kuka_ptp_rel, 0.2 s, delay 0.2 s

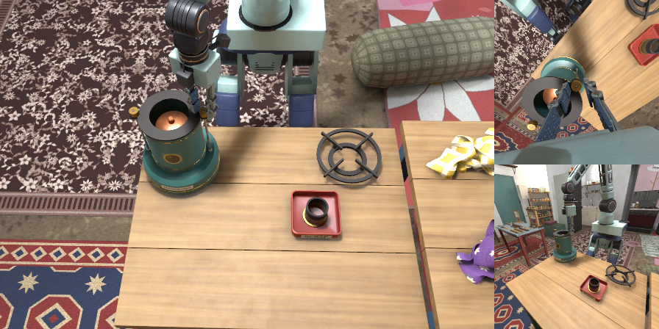R joints 27 9 4 126 -1 44 -173, 362 -145 266, 0 0 -100, 49 87 0, 33. Torso joints 388. Base. Camera 1042 11 1134, -51 -4 -86, -4 100 -3

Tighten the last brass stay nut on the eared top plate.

PTP_REL {A1 -0.01, A2 -0.10, A3 -0.03, A4 0.09, A5 0.01, A6 0.01, A7 -0.22}
GRIP(1.1)
